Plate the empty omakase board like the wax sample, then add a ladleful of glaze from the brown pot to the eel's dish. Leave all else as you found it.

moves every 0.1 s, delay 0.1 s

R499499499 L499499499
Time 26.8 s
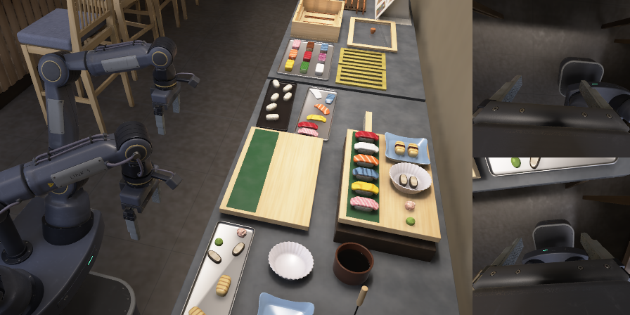C540 R452692418500600500475500403110e380650393 L453690515500600500475500403110e377649520

R499498499 L499497500
R499493500e500493500 L499492500e500493500
R499486500e500486500 L499486500e500486500
R499479500e500479500 L499479499e500479500
R499475499e501478500 L499475499e501478500
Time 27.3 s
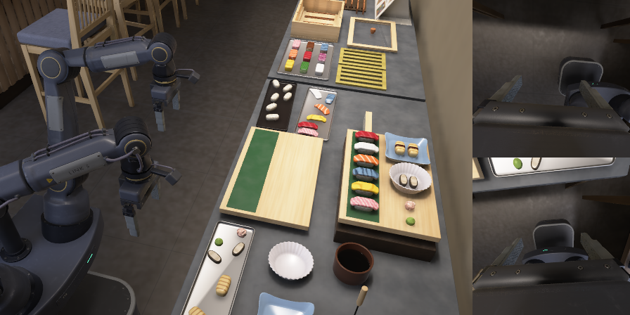C540 R452688418500600500475500403110e380648393 L453686516500600500475500403110e377646520

R499471499e501477501 L499471499e501477500
R499473499e501477501 L499473499e501477500
R498475500e500478500 L498475499e500477500
R499476500e500477500 L498476500e500477500
R499478499e500478500 L499478500e500478500
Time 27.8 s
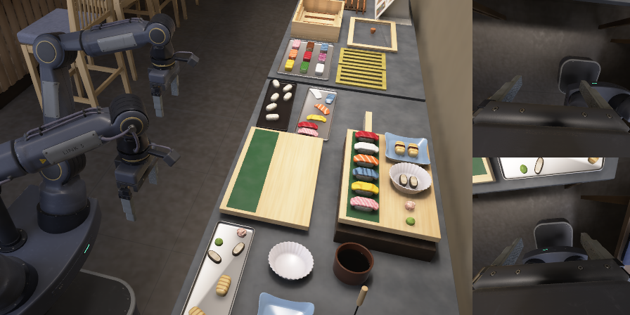C540 R452674418500600500475500403110e380636393 L453673515500600500475500403110e377634520

R499478499e500478500 L499478499e500478500
R498478499e500478499 L499478499e500478500
R498478499e500478500 L498477499e500478500
R499476499e500478500 L499476500e500477500
R499477500e500478500 L499477500e500477500
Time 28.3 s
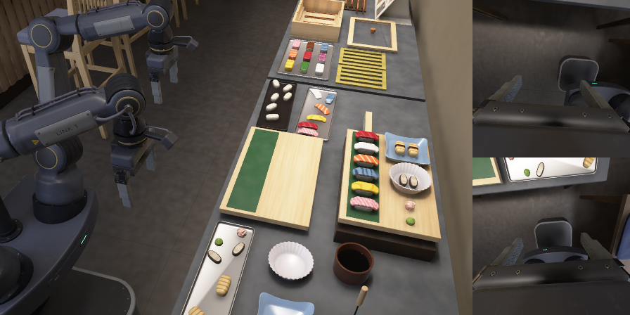C540 R452663418500600500475500403110e380625393 L453662515500600500475500403110e377623520

R499479500e500478500 L499478499e500478500
R499481499e499477499 L499481499e499478500
R499486499e499481499 L498487499e499481500
L498494500
hold
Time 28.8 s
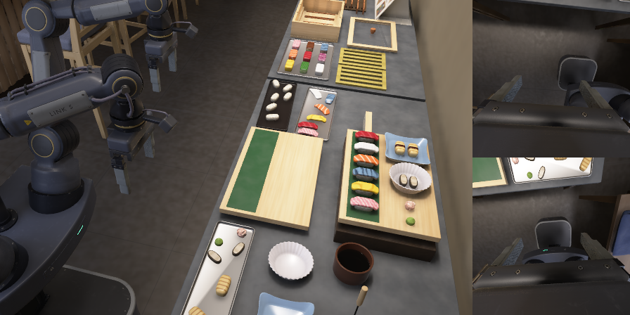C540 R452654418500600500475500403110e380613393 L453653515500600500475500403110e377612521

hold
L499498499
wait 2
B503503500
B507509500
B513516500
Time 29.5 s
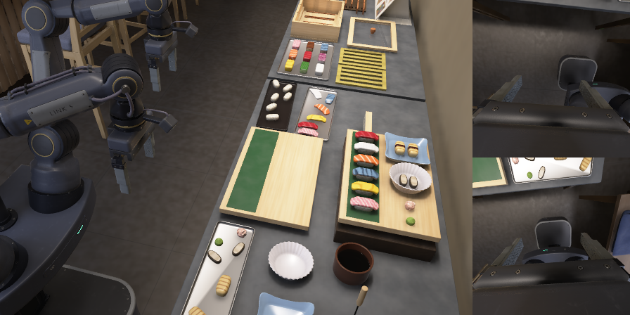C540 R452654418500600500475500403110e380613393 L453653516500600500475500403110e377611521

B518523500
B523530501
B527536501
B531541501
B535545500
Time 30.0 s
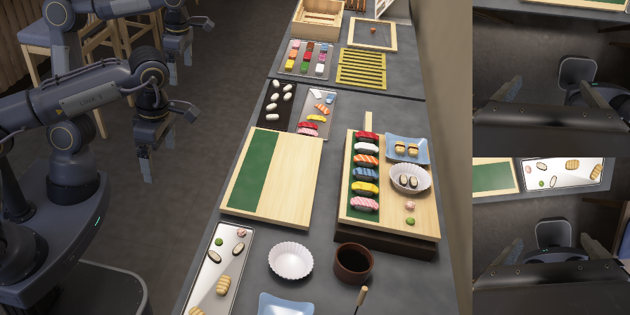C540 R465654428500600500475500403110e393613403 L465653525500600500476500403110e389611531

B539549501
B542553501
B543556501
B544558500
B546559501
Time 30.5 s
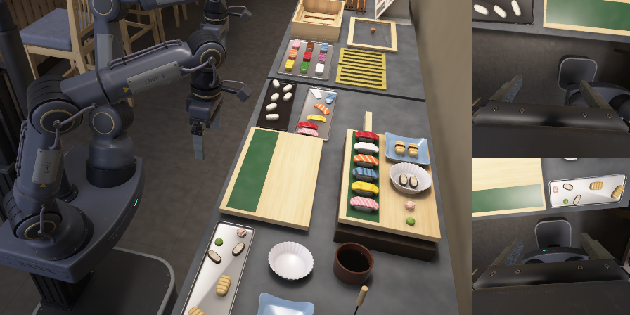C540 R491654449500600500476500403110e419613423 L491653546500600500476500403110e415611551

B547560501
B546559501
B546559501
B543556501
B541554501
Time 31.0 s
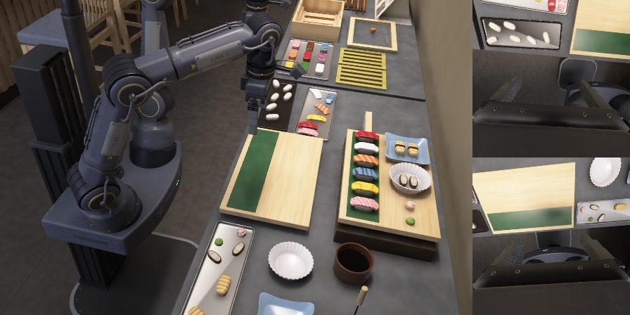C540 R521654473500600500476500403110e449613447 L521653570500600500476500403110e444611574

B539551500
B535545501
B532541501
B527535501
B523529500
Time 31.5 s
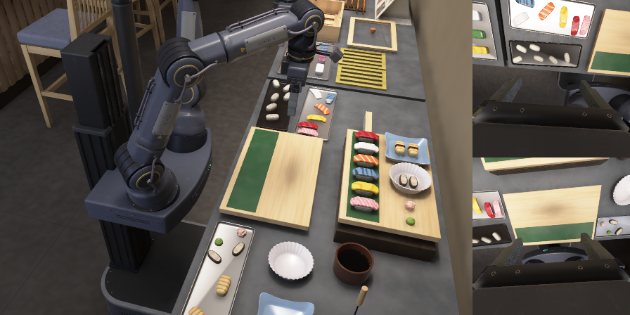C540 R545654493500600500476500403110e473613467 L545653590500600500476500403110e468611594

B517522500
R497499498 B512516500
B507509500
hold
hold
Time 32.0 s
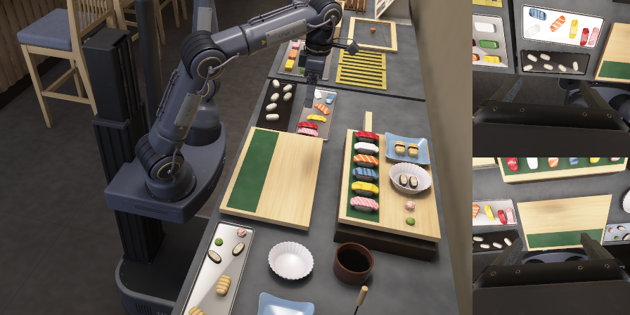C540 R556654501500600500476500403110e484613475 L556653598500600500476500403110e479611603

hold
hold
hold
hold
hold
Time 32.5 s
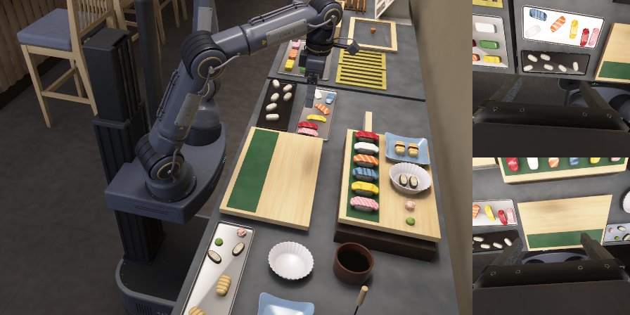C540 R556654501500600500476500403110e484613475 L556653598500600500476500403110e479611602

R510499496498500492500
R521499494496500485500
R527499492495500481500
R528498492495500480500
R527497492496500480500
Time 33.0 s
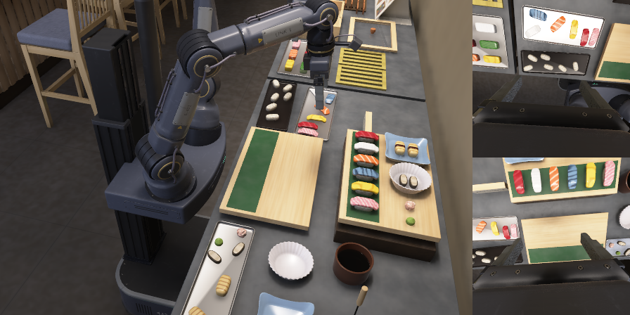C540 R564654499519598495476499403110e482612475 L556653598500600500476500403110e479611602

R525497493496500481500
R515498495497500488500
hold
R500499499
hold
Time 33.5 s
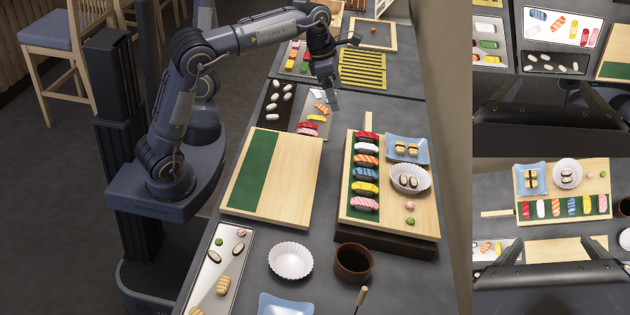C540 R573653497539591490476500403110e478611474 L556653598500600500476500403110e479611602

R498501498500500500460
R494508489499501502460
R490516478497502504460
R486524467495502507500
R483529462495503508500
R481533458494503509500
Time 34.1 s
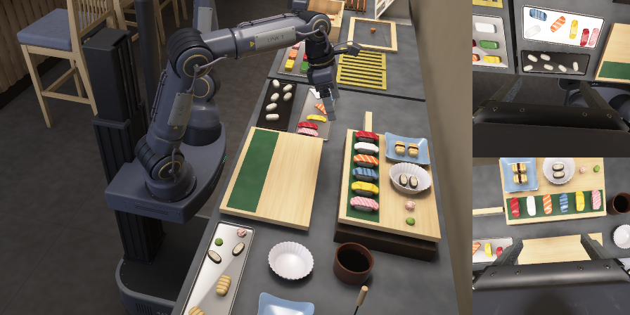C540 R570659489534593486474495403110e476610471 L556653598500600500476500403110e479611602

R481532458494503509500
R481532458493503509460
R482531459494502509460
R481532458494502509460
R481532458493502509461
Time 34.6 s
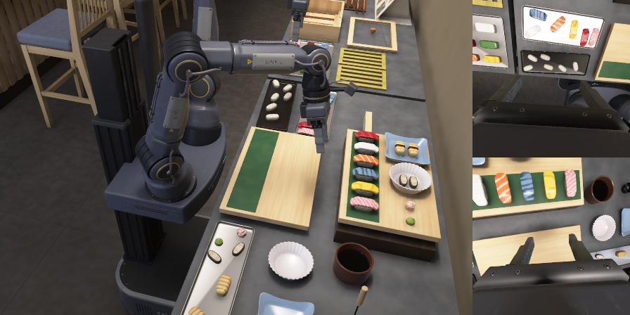C540 R561676468519595474472480406059e475610466 L556653598500600500476500403110e479611602

R481531459493502509500
R482531459493502509500
R482531458494501509500
R482531458494501509500
R482530460493501509500
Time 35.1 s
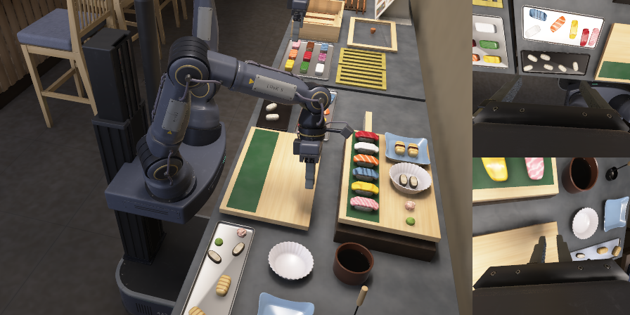C540 R553693447502593463473465410020e477612463 L556653598500600500476500403110e479611602

R483529462493501508500
R485524467495500507500
R488520472496500506500
R492511484
hold
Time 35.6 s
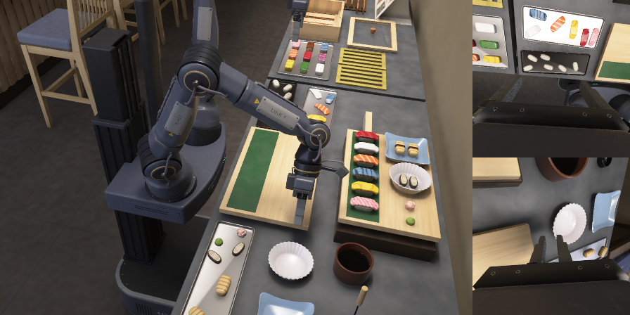C540 R545707429489588454478453414020e484614461 L556653598500600500476500403110e479611602

R499499500499500500500
hold
hold
hold
hold
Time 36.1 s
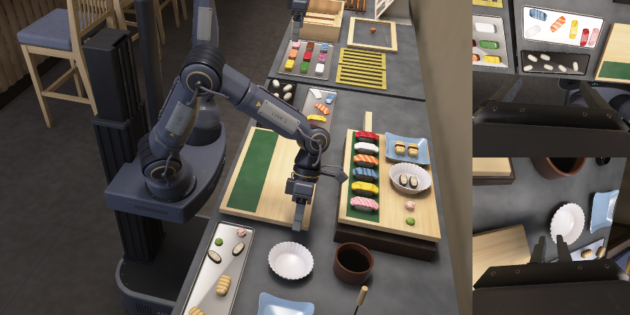C540 R544708427488587453479451415020e485615461 L556653598500600500476500403110e479611602

R498499500
hold
hold
R499499500
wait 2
R498511494
R496522488
R495528485
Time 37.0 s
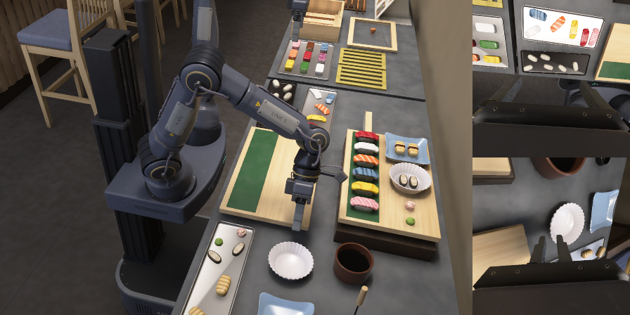C540 R544709427488587453479451415020e485615461 L556653598500600500476500403110e479611602

R496524486
R497519489
R497513493
R497507496
hold
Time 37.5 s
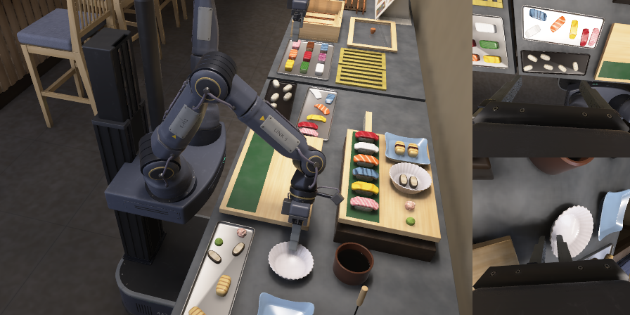C540 R543720421488587453479451415020e491618460 L556653598500600500476500403110e479611602

hold
R500499500501500500480
hold
hold
hold
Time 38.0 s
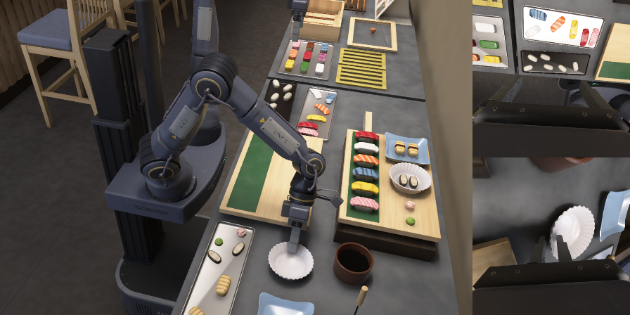C540 R543721420488588453479452415016e491618459 L556653598500600500476500403110e479611602

hold
hold
hold
hold
R499487501
R499474503
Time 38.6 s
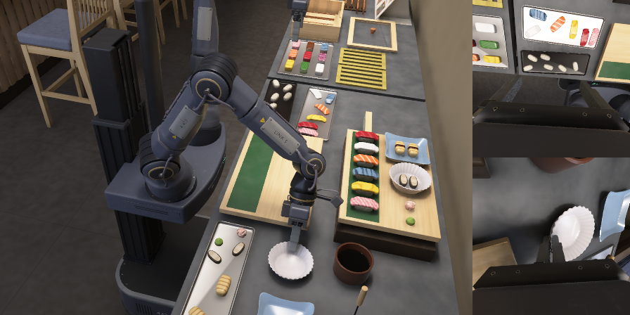C540 R542721420488588453479452415004e491618459 L556653598500600500476500403110e479611602

R500463513
R502461525
R504468539
R504477548
R505487552
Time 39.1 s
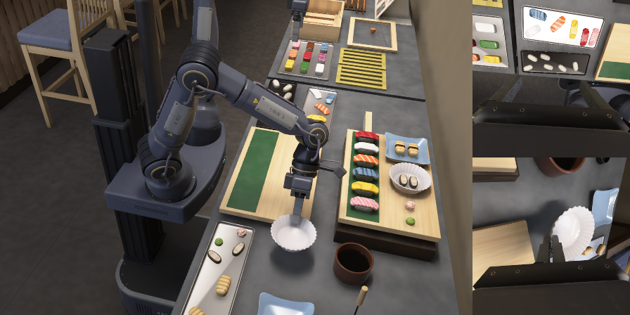C540 R544704432488588454479452415004e483614461 L556653598500600500476500403110e479611602

R505492554
R505497554
R504499555
R504500554
R505500555
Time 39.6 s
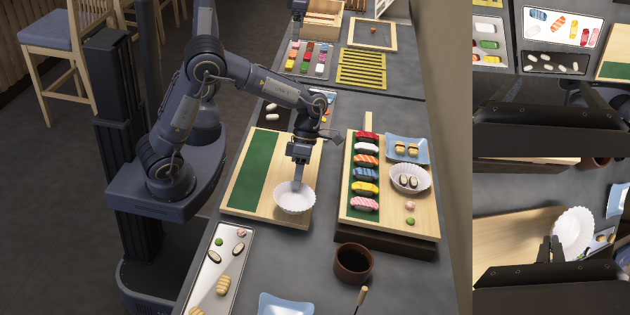C540 R546702460488588453479452415004e485614471 L556653598500600500476500403110e479611602

R505501554
R505502554e511507531
R504505548
R503508542
R502513530
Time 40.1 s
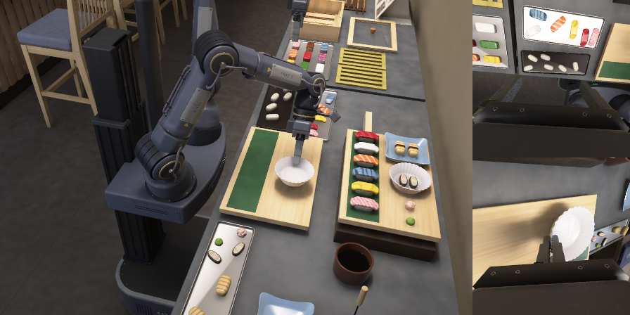C540 R549703487488588453479452415004e491617485 L556653598500600500476500403110e479611602

R501517516
R500517506
R499514501500500500514
hold
hold
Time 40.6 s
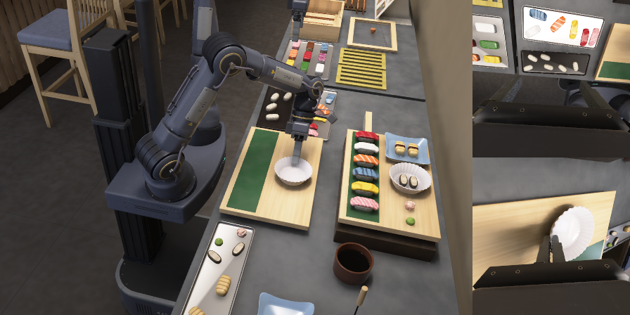C540 R550711493488588453479452415004e495620492 L556653598500600500476500403110e479611602

R499499500
hold
hold
hold
hold
R501486506
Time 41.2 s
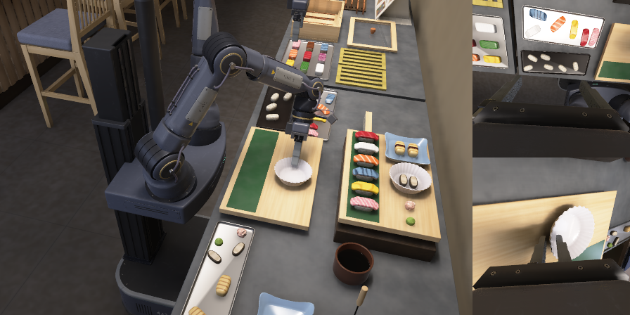C540 R550711494488588453479452415018e495621492 L556653598500600500476500403110e479611602

R502473510
R501465501
R498468482
R495477461499500500500
R492488447
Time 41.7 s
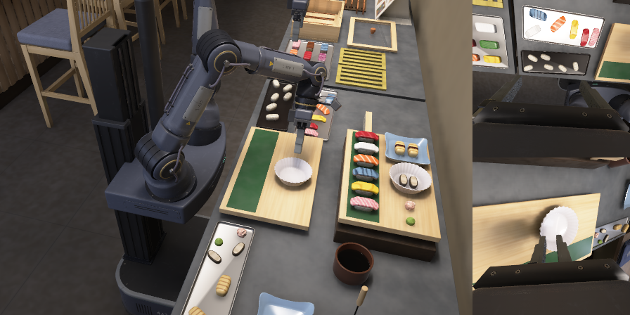C540 R550698492488588453479452415018e492618490 L556653598500600500477500403110e479611602

R491495440
R491498440
R491499439499499500500
R491499441
R491499441
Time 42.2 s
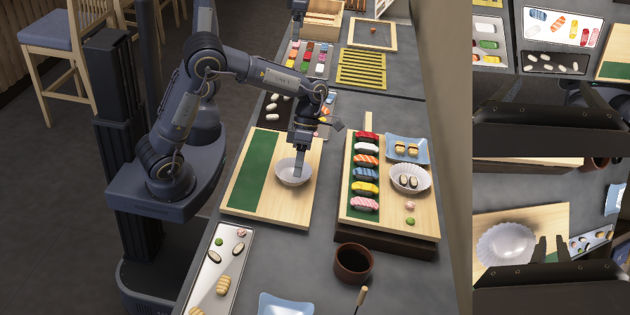C540 R547696462488587452480451415018e484613475 L556653598500600500476500403110e479611602

R491500440
R491500439499500500500
R491501440
R491503440
R491505442499499500500
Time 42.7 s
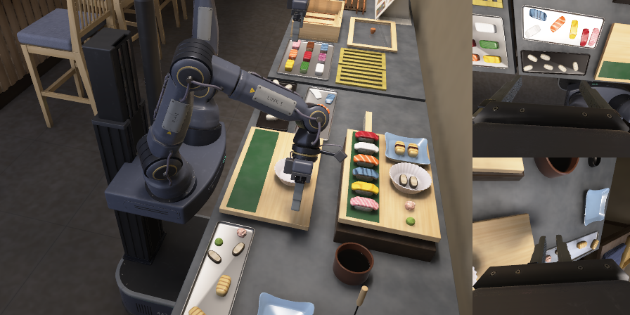C540 R543697431488587452480450416018e479612463 L556653598500600500476500403110e479611602

R491509443
R492512444
R492516445499500499500
R492518447
R493518456
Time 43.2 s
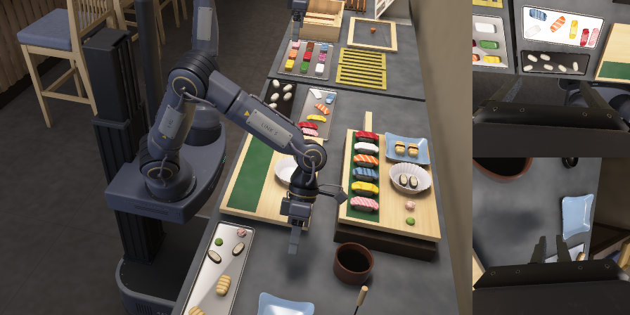C540 R539703402489586451481449416018e480614454 L556653598500600500476500403110e479611602

R495517464499500500500
R497511479
hold
hold
hold
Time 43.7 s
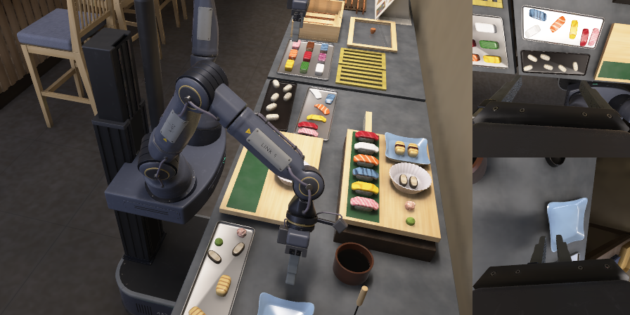C540 R537709389488586450481449416018e485618450 L556653598500600500476500403110e479611602

hold
hold
R498511495
R497522490
R496527486
R496523487
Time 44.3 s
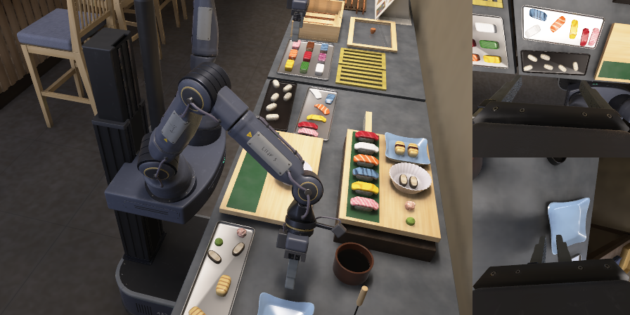C540 R537713388488586450481449416018e487619449 L556653598500600500476500403110e479611602

R496517489
R497512493
R498506496
hold
R499499500
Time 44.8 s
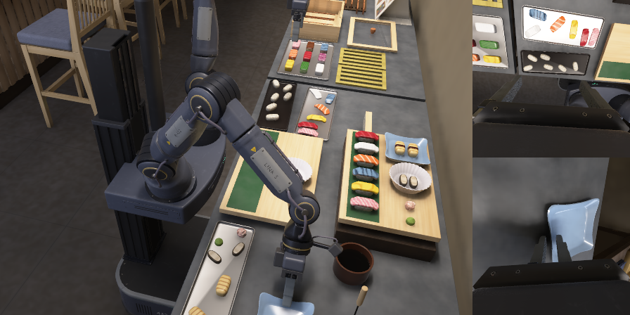C540 R536722383488586450481449416018e491623446 L556653598500600500476500403110e479611603

R499499501500500500482
hold
hold
hold
hold
hold
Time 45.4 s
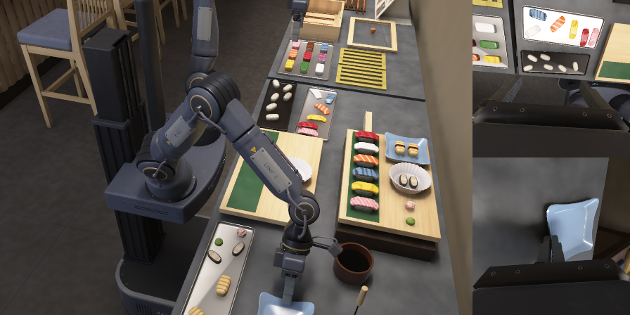C540 R536722383488586450481449416003e491623446 L556653598500600500476500403110e479611602

hold
hold
R500486500500498500500
R500471502500495500500
R501456507500490499500
R501450516499486500500
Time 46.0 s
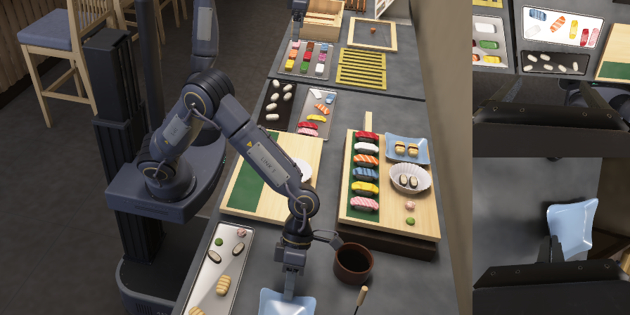C540 R536715383491586450485449415003e488621447 L556653598500600500476500403110e479611602

R502459531499484500500
R503473546500483500500
R503486556500482500500
R502495559500482500500
R502499559500483500500
